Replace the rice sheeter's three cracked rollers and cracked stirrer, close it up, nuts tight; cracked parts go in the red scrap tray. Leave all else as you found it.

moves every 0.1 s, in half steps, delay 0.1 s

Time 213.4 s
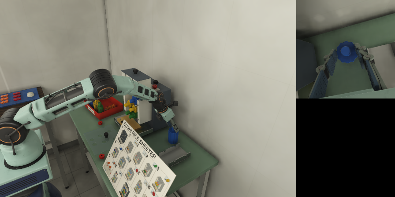C529 R538682490541588526554500416040e455577418

R500500500500500500460
hold
R500500500
hold
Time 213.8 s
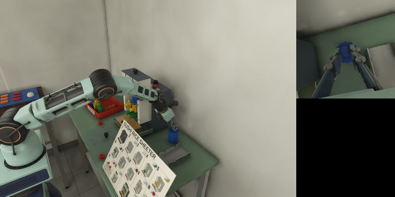C529 R538682490541588526554500416023e455577418

hold
R500492500
R499482498
R496460498
R490444497498502501500
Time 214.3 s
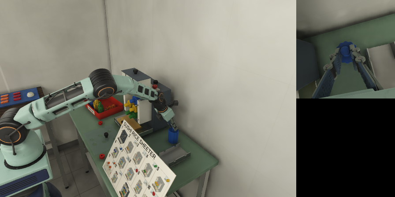C529 R537680490541588526554500416023e454575417

R476432491496504498500
R460430482493508498500
R441426477489512495500
R431424474489516495500
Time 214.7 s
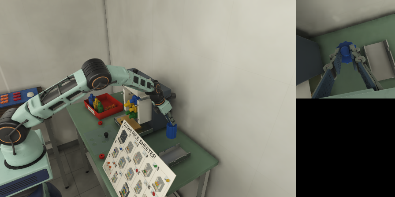C529 R531665488543588521550496414023e446559418

R423428472488520494500e425414513
R420430472490522493500
R418434476492526489500
R413436479493528488500
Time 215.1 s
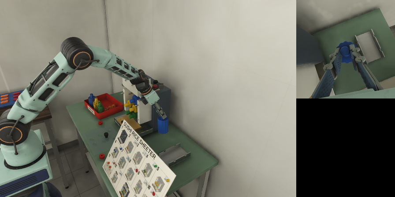C529 R517652482549587510539488409023e433545419

R408440483497532485500
R408446483500536483500
R405454488505540479500
R402460492509540476500
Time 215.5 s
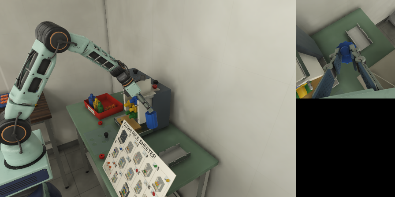C529 R495638478561579494511484402023e409531424

R403468497514542475500
R401474500519544471500
R405482505525542469500
R407490509528540467500
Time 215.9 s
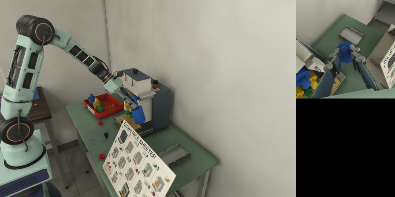C529 R474632478572567483479498402023e397528428

R408498513532540466500
R411504518536536464500
R417510519538532464500
R422514522543528464500
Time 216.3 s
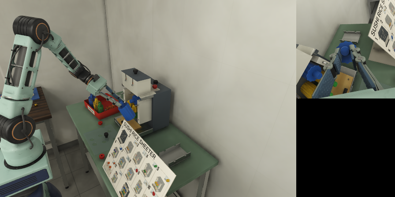C529 R455632481582552477457530415023e391532438

R427518526543524464500
R432522530546520464500
R438524533548516465500e471548568
R444524536547510466500
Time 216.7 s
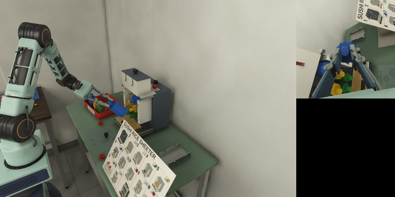C529 R439636487591536478458567439023e384541453

R452526540548504467500
R458526544548500467500
R468524551545496470500
R475524558543490474500
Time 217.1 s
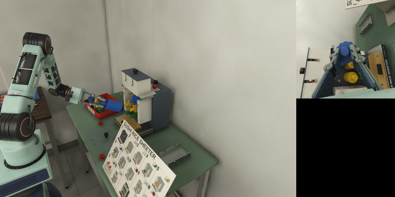C529 R429641496597519485477592468023e375554466

R486524562539484476500
R496522565535480480500
R509516563528482484500
R519510553519486489500
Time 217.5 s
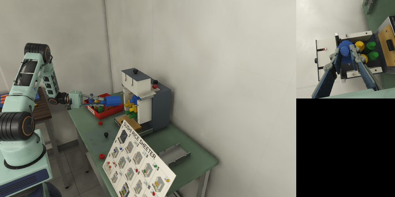C529 R426646508600506498494599491023e370563472

R522506536510490493500
R517502520505494496500
R509498506
hold
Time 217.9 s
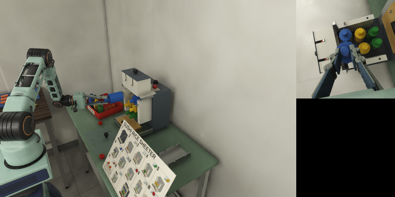C529 R430648517600500506500600500023e369569475

R502498499
hold
hold
hold
R504500502
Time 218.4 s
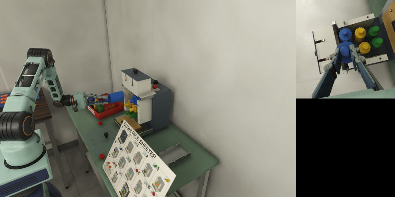C529 R431648517600500506500600500023e370568475

R509502506502502496500
R517502510
R523502515502500496500
R531502519
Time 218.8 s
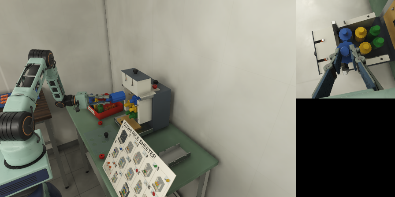C529 R434648519600499505501600501023e371571476

R535500521
R531498519
R526498515
R518500511e516504501
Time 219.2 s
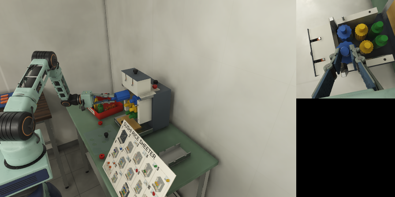C529 R441648523600498505502600501023e374572477

R512498509
R511498509
hold
hold
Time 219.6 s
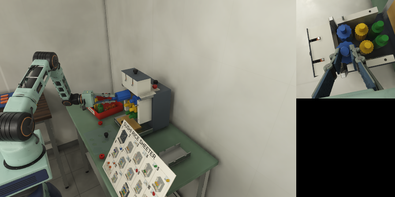C529 R441648523600498504502600501023e375573477

R509498506
R504498502
R495498496
R482498489
R469498481
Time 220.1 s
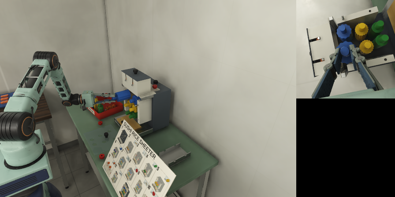C529 R440648522600498506502600501023e374572477

R465498479
R467498479
R471500481
R479500488
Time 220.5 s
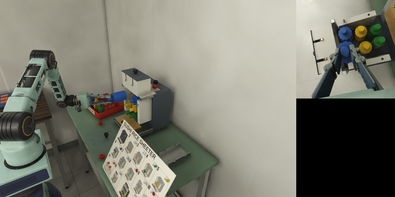C529 R433648518600498506502600501023e370570476

R487500492
R496498495
R502498499
hold
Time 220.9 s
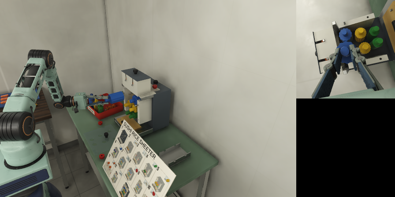C529 R431648517600498506501600501023e370570476

hold
hold
R505498504
R510498507
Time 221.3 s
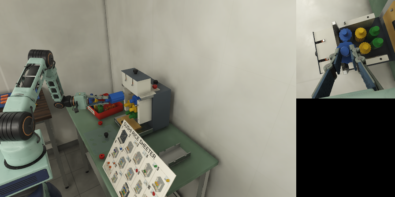C529 R431648517600498506502600501023e370570476

R518500511
R523500515500500500500
R530498520
R533498521
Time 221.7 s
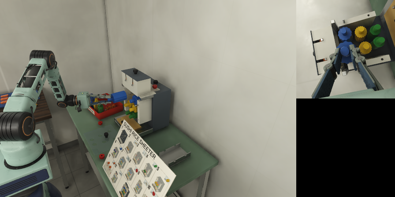C529 R436648520600499505501600501023e372571476

R531498519
R525498517
R515500511
R510500507
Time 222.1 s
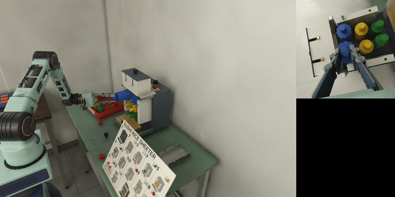C529 R442648524600499505501600501023e375572477

hold
R503498500
hold
hold
R509500506
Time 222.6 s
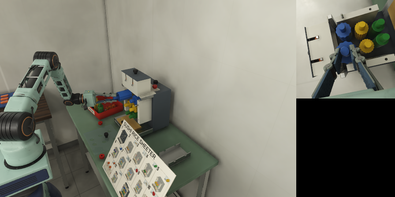C529 R443648524600499505501600501023e375573477

R519498513
R533498521
R542498526
R547498530
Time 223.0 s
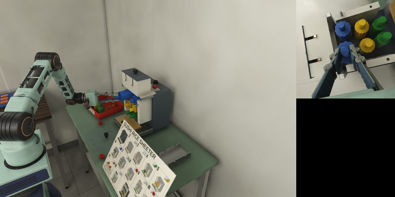C529 R448648528600499505501600501023e378575478

R546500529e528516504
R537498523
R526498515
R514498509
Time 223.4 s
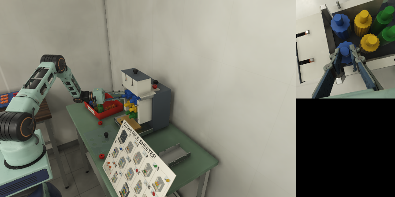C529 R457648533600499505501600501023e382578479

R509498506
R506498505
hold
hold
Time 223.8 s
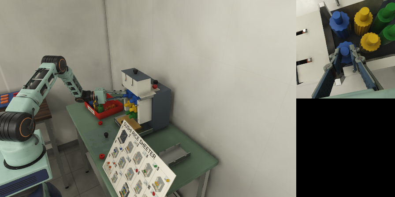C529 R458648534600499505501600501023e382578479

R501500502
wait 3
R500500500
hold
hold
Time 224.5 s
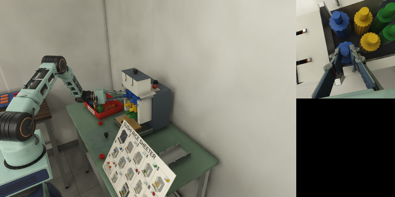C529 R458648534600499505501600501023e382578479

hold
R500500500500500500514
hold
hold
hold
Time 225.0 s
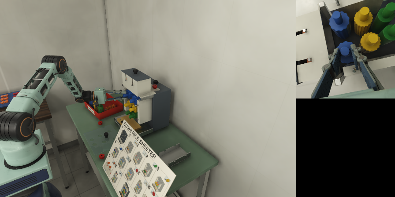C529 R458648534600499505501600501037e382578479

hold
R496498498
R490498493
R474500482500500503500
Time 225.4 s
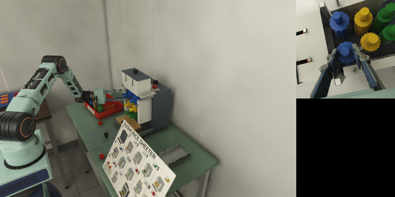C529 R457648533600499505501600501037e382578479

R462502476498500504513
R461504474495500511500
R467510475493500520500
R479514478488500528500
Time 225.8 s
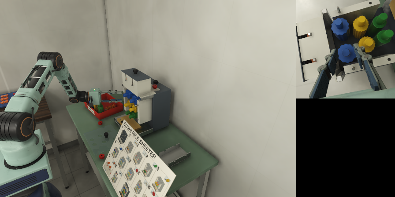C529 R449649528600507506493600498050e380571476

R487516482486500532500
R489518485485498533500
R488520487485496533500
R488520487485496533500
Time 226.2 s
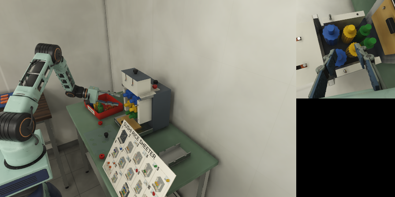C529 R446653525596529506472595488050e383562471

R489522485485498533500
R489522485486496535500
R488524484486494535500
R487524482485494533500
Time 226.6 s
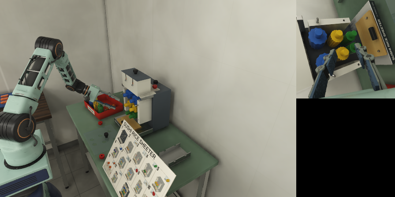C529 R444658521584555504448582475050e390552463

R488526484485494533500
R490526483486494535500
R490528480486492535500
R487528479486490535500
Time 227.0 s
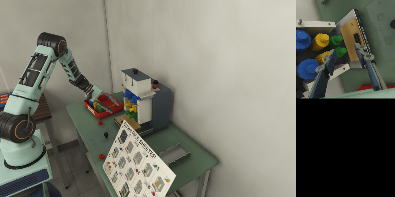C529 R441664517567574501431563464050e398548457

R489528478489490535500
R489530478490490534500
R489532475490490534500e558502470
R487534475492490536500
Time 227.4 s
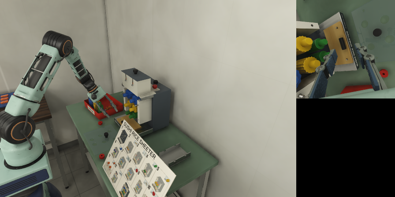C529 R439670513549587499422543455050e405547452

R488534474494490536500
R484538472496492535500
R480544470498492534500
R476550468500494534500
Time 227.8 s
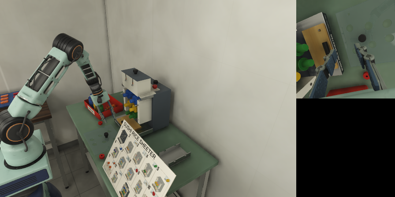C529 R435679506522598497417517447050e421550444

R475554466502496533500
R479552471504498526500
R483546480503500518500
R489534488501500512500
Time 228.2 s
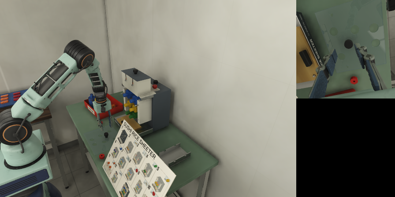C529 R430690500502600500416502446050e431556440

R495522496
hold
R500502500
hold
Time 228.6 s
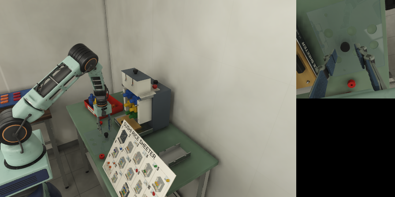C529 R430693500500600500416500446050e433558440

hold
R500504500
R500510500
R502520499
R502526499
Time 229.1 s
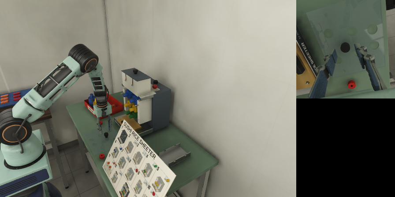C529 R430695500500600500416500446050e433560441

R502530499
R502532499
R502528499
R502520499
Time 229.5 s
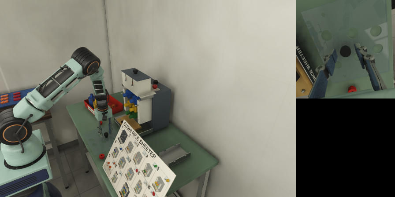C529 R430702499500600500416500446050e434563444

R500510500
R498506501
hold
hold
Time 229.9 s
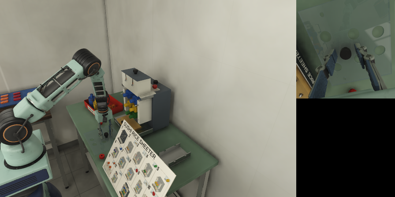C529 R430703499500600500416500446050e434564445

hold
R502500499499502498460
R502500499499502498460
R500500500500500500460
R500500500500500500460
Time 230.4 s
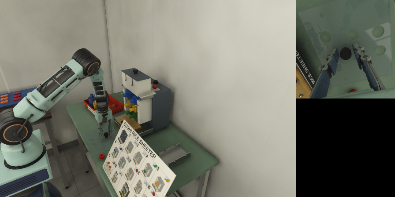C529 R430703499501600499415500447034e434564446

hold
R500500500500500500500
hold
hold
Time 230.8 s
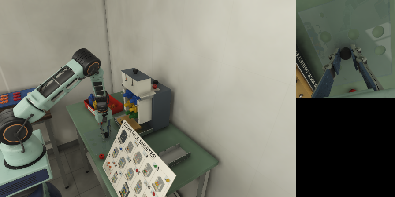C529 R430703499501600499415500447026e434564445

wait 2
R500492500
R500482500
R498466501
R498452501500500497500
R496436505503500490500
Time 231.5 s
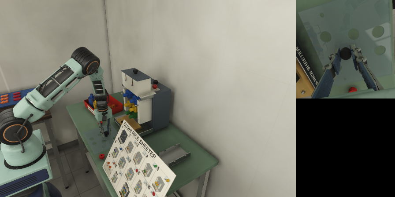C529 R430700499501600500415501447026e433562444

R493430508503500483500e455444489
R494430512507500475500
R495436514509500471500
R498440514509500469500
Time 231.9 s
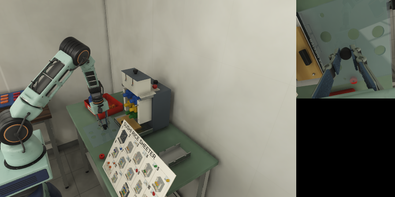C529 R429686501513599503416513447026e423550442

R502442513511502467500
R508448514514502468500
R511454512515500469500
R514458509515500469500
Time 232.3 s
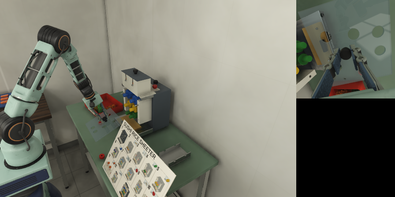C529 R430673504539591513423540451026e402538442

R516462508516502471500
R516466508519500471500
R518468507519500471500
R518470507519500471500
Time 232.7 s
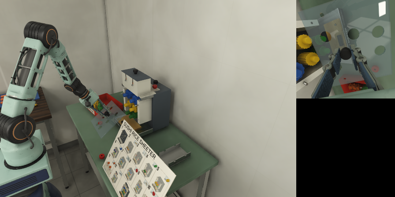C529 R434665506558578525435562457026e393536443

R520474507519498471500
R520476507520498470500
R519478506520498470500
R519482506520498473500
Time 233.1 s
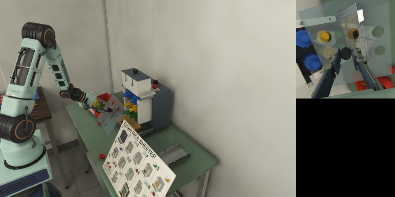C529 R438659508573558536451581468026e391539448

R522486506520498473500
R525488507520496473500
R524492509520496470500
R530496510520496470500
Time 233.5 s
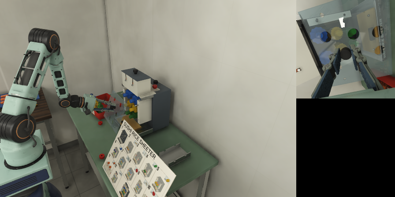C529 R443657510581536546470593480026e391548458

R531500512520496470500
R532502514520496473500
R533506515518496474500
R535508517515496479500
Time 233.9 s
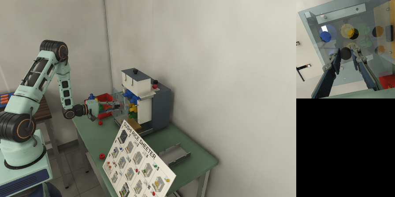C529 R448657512585514551488599492026e393560468

R530506518509498486500
R524502512506500491500
R515498507
R508498504
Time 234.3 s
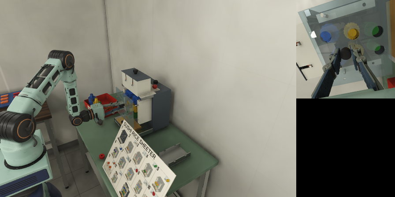C529 R455659516585499553500600500026e395571474

hold
hold
R499498498
hold
hold
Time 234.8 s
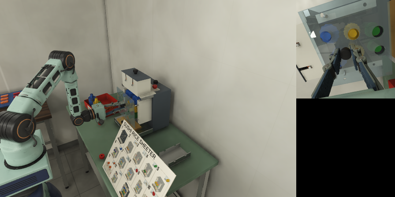C529 R456658516585500553500600500026e396571473

R502496503500500503500
R506494505496500505500
R513494508496500505500
R517496510498498504500
